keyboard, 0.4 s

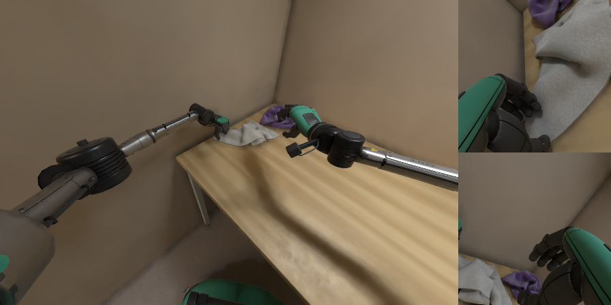R 181 306 436, -15 74 65, -17 -67 72, 44, tips 15 18 124, 21 76 126, 4 76 125, -13 77 121, -27 78 109. L -45 467 596, -5 99 16, -58 11 -81, 34, tips 15 -22 124, 21 -72 126, 4 -71 125, -13 -72 121, -28 -74 109. Base. Head 9 38. Camera 499, -1 70 71, 100 2 0

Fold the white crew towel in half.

L> a3 f4 s4 i1 z2
